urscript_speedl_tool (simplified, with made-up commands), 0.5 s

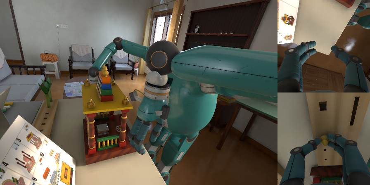R -284 482 875, 0 100 0, 94 0 35, 16, tips 0 -17 145, 12 17 147, -12 17 146. L 56 266 283, 0 100 0, 72 0 69, 40, tips 0 29 145, 12 -28 146, -12 -28 146. Base. Camera 539, 5 38 92, 99 -12 0

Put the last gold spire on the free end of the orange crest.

right: speedl(in_tool([-0.009, 0.001, -0.104, 0.00, 0.00, -0.01]), a=5)
right: rq_move(252)
right: set_thumb([0.000, 0.000, 0.000])
right: set_index([0.000, 0.000, 0.000])
right: set_middle([0.000, 0.000, 0.000])
left: speedl(in_tool([0.000, 0.000, 0.000, 0.00, 0.00, 0.00]), a=5)
left: rq_move(175)
left: set_thumb([0.000, 0.000, 0.000])
left: set_index([0.000, 0.000, 0.000])
left: set_middle([0.000, 0.000, 0.000])
set_base([0.000, 0.000, 0.000])
